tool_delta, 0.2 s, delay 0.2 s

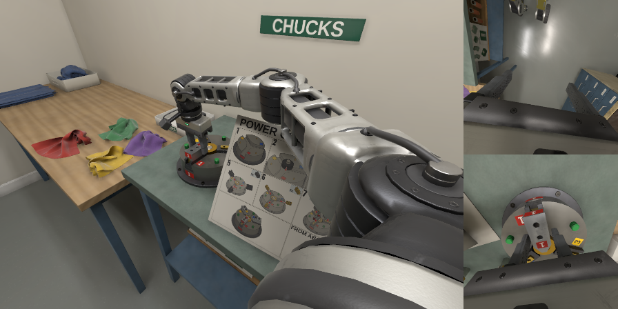R -110 394 592, 7 99 10, -79 -1 61, 44. L -366 52 -45, 0 100 0, -61 0 -80, 110. Base. Head -53 36. Camera 1359, 0 58 81, 100 0 0

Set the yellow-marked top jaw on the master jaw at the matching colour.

R499500492500500500505 L500500500 E500500
